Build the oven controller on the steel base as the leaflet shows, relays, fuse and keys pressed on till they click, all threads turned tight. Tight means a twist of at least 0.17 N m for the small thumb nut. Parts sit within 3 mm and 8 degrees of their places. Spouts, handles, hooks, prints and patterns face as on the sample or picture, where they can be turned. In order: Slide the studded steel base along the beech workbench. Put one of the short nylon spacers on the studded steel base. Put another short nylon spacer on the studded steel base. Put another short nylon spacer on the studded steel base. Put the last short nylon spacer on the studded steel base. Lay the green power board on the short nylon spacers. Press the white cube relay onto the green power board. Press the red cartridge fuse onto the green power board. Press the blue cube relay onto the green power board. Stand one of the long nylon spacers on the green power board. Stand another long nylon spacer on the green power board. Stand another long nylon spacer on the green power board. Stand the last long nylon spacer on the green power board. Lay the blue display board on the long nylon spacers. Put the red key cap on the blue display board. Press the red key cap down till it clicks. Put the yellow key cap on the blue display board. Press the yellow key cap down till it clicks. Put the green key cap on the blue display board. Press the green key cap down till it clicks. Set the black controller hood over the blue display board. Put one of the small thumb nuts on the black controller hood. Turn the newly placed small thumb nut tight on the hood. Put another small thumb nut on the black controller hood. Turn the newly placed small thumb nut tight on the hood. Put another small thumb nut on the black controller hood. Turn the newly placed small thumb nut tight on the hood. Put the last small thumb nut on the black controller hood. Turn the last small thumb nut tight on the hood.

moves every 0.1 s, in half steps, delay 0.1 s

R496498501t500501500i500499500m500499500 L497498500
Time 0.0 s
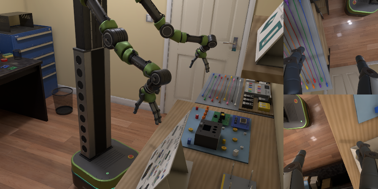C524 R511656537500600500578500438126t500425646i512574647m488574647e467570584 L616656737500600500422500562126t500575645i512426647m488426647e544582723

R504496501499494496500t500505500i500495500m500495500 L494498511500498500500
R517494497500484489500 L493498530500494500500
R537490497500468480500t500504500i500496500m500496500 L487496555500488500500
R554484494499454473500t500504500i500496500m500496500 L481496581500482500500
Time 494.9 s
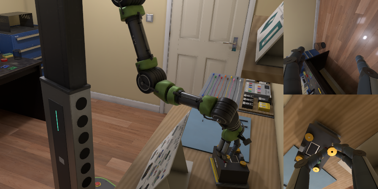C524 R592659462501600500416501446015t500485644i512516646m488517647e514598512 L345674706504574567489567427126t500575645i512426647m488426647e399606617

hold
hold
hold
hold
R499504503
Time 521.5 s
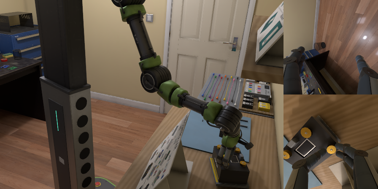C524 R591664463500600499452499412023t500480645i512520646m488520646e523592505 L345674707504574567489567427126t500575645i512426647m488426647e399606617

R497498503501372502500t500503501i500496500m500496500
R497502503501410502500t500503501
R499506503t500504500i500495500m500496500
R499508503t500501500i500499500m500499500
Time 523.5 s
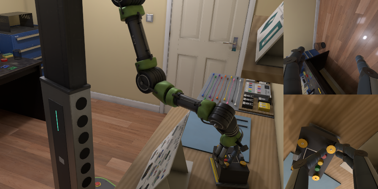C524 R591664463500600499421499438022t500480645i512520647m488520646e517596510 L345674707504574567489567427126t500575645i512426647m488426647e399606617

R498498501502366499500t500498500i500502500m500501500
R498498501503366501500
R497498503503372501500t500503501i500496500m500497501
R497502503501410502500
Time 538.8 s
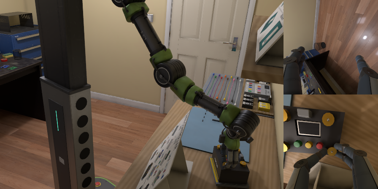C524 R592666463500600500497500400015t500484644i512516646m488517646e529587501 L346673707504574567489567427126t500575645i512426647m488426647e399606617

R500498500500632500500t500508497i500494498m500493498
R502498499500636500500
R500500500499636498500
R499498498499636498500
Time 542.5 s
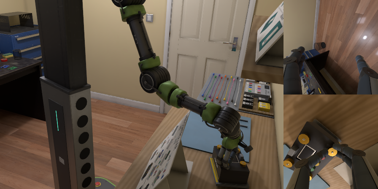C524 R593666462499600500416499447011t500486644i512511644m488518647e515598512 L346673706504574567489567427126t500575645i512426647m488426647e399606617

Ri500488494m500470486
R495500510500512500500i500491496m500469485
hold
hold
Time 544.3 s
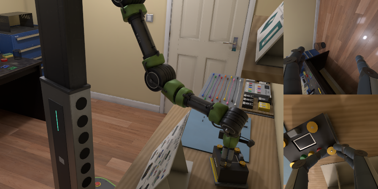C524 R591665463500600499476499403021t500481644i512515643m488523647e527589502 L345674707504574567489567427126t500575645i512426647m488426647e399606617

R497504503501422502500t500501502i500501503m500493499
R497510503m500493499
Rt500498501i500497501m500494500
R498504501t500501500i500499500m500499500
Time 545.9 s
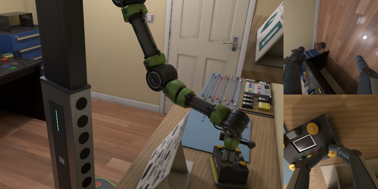C524 R592666463500600500461500408008t500486643i512503642m488520647e524592504 L346673707504574567489567427126t500575645i512426647m488426647e399606617

Rt500507497i500499499m500491497
R492500500500500500500t500499500i500501500m500501500
Rt500498500i500502500m500502500
R492498500t500497500i500503500m500502500
R492494502t500497500i500505500m500503500
R492488502500494500500
R492486502500466500500t500497500i500505501m500500499
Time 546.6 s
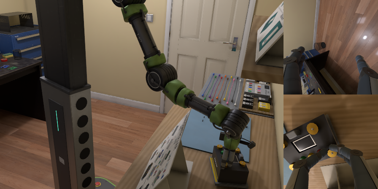C524 R592665463500600500461500408015t500483643i512506641m488523647e523592504 L346673707504574567489567427126t500575645i512426647m488426647e399606617

R492492502500434500500t500498500i500504501m500499500
R494496500501410502500t500501500i500503501
R494498502501406502500t500500502i500506505m500496500
R494504502501434502500i500504505m500495500
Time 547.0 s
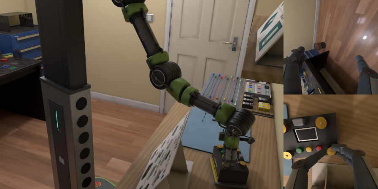C524 R591665463500600500505500400018t500482644i512511643m488522647e530587501 L345674707504574567489567427126t500575645i512426647m488426647e399606617

R497510503t500496502m500494500
R497510503i500499501m500495500
Ri500501500m500494500
Rt500507498i500495498m500495498
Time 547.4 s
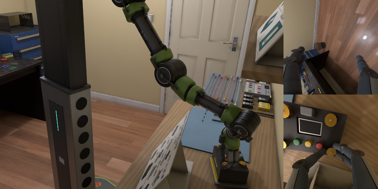C524 R591666463500600500519500402020t500478646i512514647m488517647e532585500 L346674707504574567489567427126t500575645i512426647m488426647e399606617

R498500501500506500500t500519492i500486494m500487494
R499500503500534500500t500529486i500478490m500479490
R501500502500566500500t500527485i500477488m500477489
R500498500499590498500t500524488i500480491m500479491
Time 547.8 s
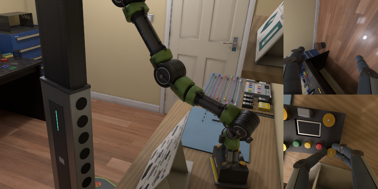C524 R591666463499600499503499400012t500484644i512511645m488516646e530587501 L346673707504574567489567427126t500575645i512426647m488426647e399606617

R500498500499592498500t500526486i500479489m500476489
R498498501502566499500t500525487i500480490
R495498504502536499500t500524488i500485492m500473487
Ri500490495m500471486
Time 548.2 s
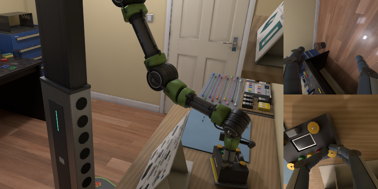C524 R592666463500600500462500408007t500487643i512502642m488519647e524591504 L346673706504574567489567427126t500575645i512426647m488426647e399606617

Ri500493497m500470486
hold
Rt500517492i500494497m500476490
R492498502t500506498i500498499m500491498
R492500500500498500500t500499500i500500499m500501500
Rt500498500i500502500m500502500
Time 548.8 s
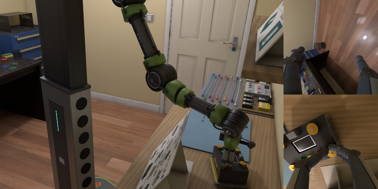C524 R592666463500600500461500408008t500486643i512503643m488520647e523592504 L346673706504574567489567427126t500575645i512426647m488426647e399606617

R492498502t500497500i500503500m500503500
R492492502t500497500i500504500m500504500
R492486502501494502500i500504500
R492486500501466502500t500497500i500504500m500501500
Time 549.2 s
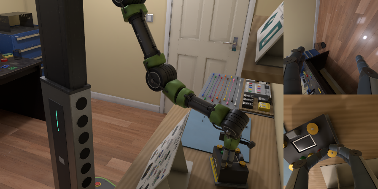C524 R592666463500600499461500408013t500484643i512505643m488523647e523592504 L346673707504574567489567427126t500575645i512426647m488426647e399606617

R492490500500434500500i500504500m500499500
R494496502500410500500t500501500
R494500502501408502500t500499503i500505504m500495500
R497504503503434501500t500505503m500494500
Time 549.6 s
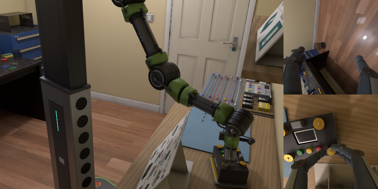C524 R592665463500600499498499400018t500482643i512510643m488523647e530587501 L345674707504574567489567427126t500575645i512426647m488426647e399606617

R497510503t500501502i500506503m500494500
R497510503t500498501m500494500
Rt500506497i500495498m500495498
Rt500518493i500485495m500487495
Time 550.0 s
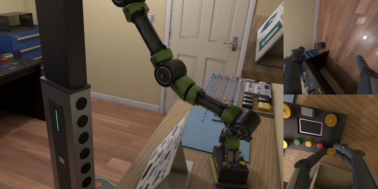C524 R591666463500600500519500402018t500481646i512515647m488518647e532585499 L346674707504574567489567427126t500575645i512426647m488426647e399606617

R498500501500506500500t500527487i500478491m500480491
R500500500498534501500t500522490i500483493m500482493
R500498500498566501500t500520490m500483493
R500498500499590498500t500521490m500482493
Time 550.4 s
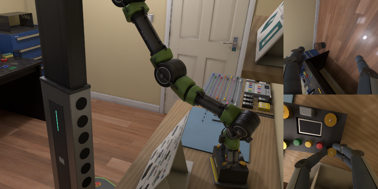C524 R591666463499600500509500400012t500485645i512512646m488517646e530587501 L345674707504574567489567427126t500575645i512426647m488426647e399606617

R500498500499592498500t500524488i500482492m500480492
R502500499501568497500t500526486i500479490m500477490
Rt500527485i500476488m500476489
R500500500500514500500
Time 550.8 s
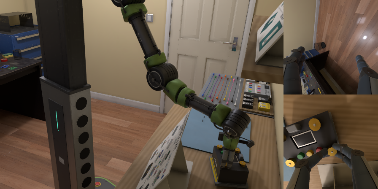C524 R591666463500600500464500407012t500486644i512512646m488517646e524592504 L345674707504574567489567427126t500575645i512426647m488426647e399606617

hold
Ri500478489
hold
R498500501500516500500
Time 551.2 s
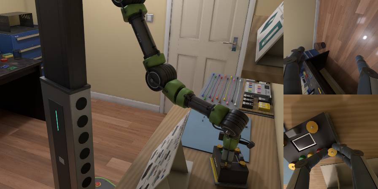C524 R592666463500600500461500408012t500486644i512512646m488517647e523592504 L345674707504574567489567427126t500575645i512426647m488426647e399606617

R498500501500540500500
R498498501500548500500
R497498503500534500500i500480490m500474488
Rt500521489i500486493m500475488
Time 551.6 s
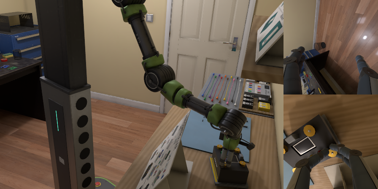C524 R592666463500600500444500417002t500491642i512503643m488516646e521594507 L346673706504574567489567427126t500575645i512426647m488426647e399606617

Ri500493496m500477490
R494500500500502500500t500515493i500500501m500477490
Rt500512495i500502502m500479492
Rt500509496i500503501m500481492
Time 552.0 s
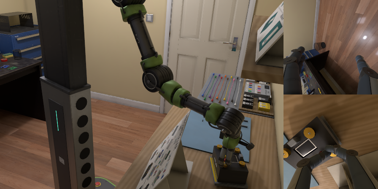C524 R592666463500600500441500419000t500493641i512495639m488519647e520594507 L345674707504574567489567427126t500575645i512426647m488426647e399606617

Rt500505498i500501500m500490496
Rt500500499i500499500m500499500
Rt500499500i500501500m500500499
Rt500498500i500503500m500501499
Rt500497501i500505501m500501499
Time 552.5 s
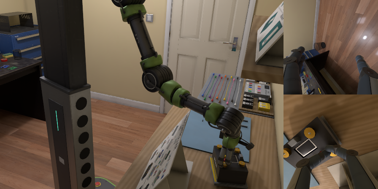C524 R592666463500600500441500419000t500492641i512495639m488523648e520594507 L345674707504574567489567427126t500575645i512426647m488426647e399606617

Rt500490502i500516504m500505499
Rt500483504i500523507m500505499
Rt500480504i500523507m500504499
Rt500490503i500525508m500499500
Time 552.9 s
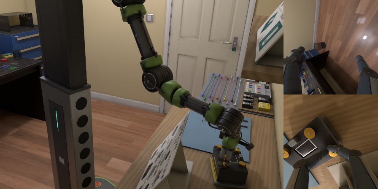C524 R592666463500600500441500419019t500479644i512504640m488528647e520594507 L345674707504574567489567427126t500575645i512426647m488426647e399606617

Rt500498501i500526507m500497500
R496494501i500511502
R496482501i500501500
R496472501m500499500
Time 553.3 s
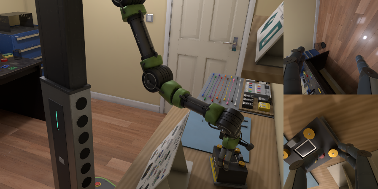C524 R592666463500600500441500419036t500473645i512528647m488526647e520594507 L345674707504574567489567427126t500575645i512426647m488426647e399606617

R498464501i500497500
R498468501i500498500
hold
hold
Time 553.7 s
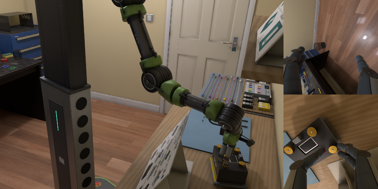C524 R592661463500600500441500419034t500474645i512525647m488525647e519595508 L345674707504574567489567427126t500575645i512426647m488426647e399606617

hold
R500498500
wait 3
R498496501
hold
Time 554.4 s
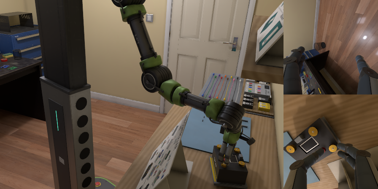C524 R592660463500600500441500419034t500474645i512525647m488525647e519595508 L345674707504574567489567427126t500575645i512426647m488426647e399606617

hold
hold
R498484501t500496500i500504500m500504500
R494464502t500492500i500508500m500508500
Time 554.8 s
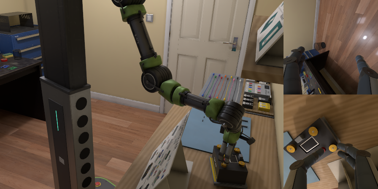C524 R592659463499600500441500419035t500473645i512525647m488526647e519595508 L345674707504574567489567427126t500575645i512426647m488426647e399606617

R481432508
R464406513
R450390520
R444390522
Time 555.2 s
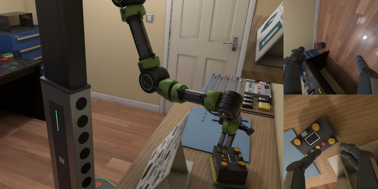C524 R587645465500600500441500419049t500466645i512532647m488533647e515597511 L346674707504574567489567427126t500575645i512426647m488426647e399606617

R450410520
R463436516
R480466508
hold
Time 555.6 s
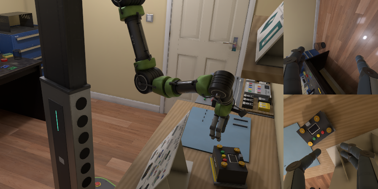C524 R580633468500600499441500419049t500466645i512533647m488533647e512599513 L345674707504574567489567427126t500575645i512426647m488426647e399606617

hold
hold
hold
hold
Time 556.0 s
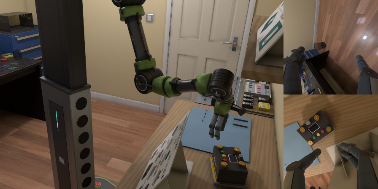C524 R580632468500600500441500419049t500466645i512533647m488533647e512599513 L345674707504574567489567427126t500575645i512426647m488426647e399606617

hold
hold
hold
hold
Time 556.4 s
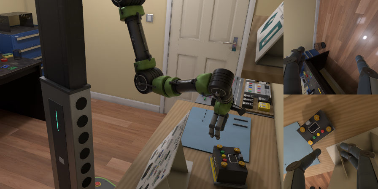C524 R580632468500600500441500419049t500466645i512533647m488533647e512599513 L345674707504574567489567427126t500575645i512426647m488426647e399606617

hold
hold
hold
hold
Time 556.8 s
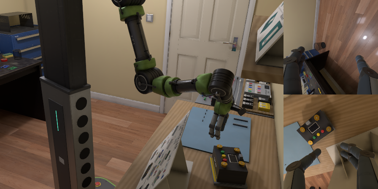C524 R580632468500600500441500419049t500466645i512533647m488533647e512599513 L345674707504574567489567427126t500575645i512426647m488426647e399606617

done
